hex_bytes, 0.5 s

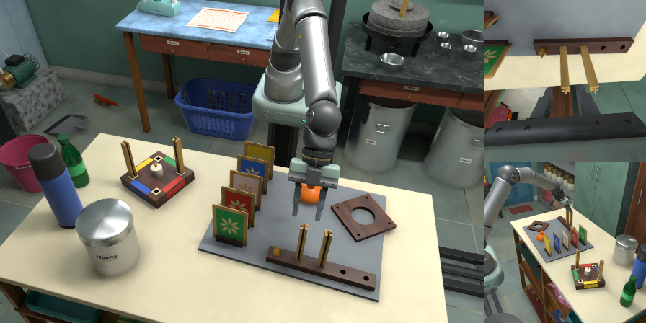R 156 695 584, -13 85 -51, 97 0 -24, 42. Camera 884, 1 67 74, 100 -1 0

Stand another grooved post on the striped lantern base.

8157FB9B87F28017E89DA
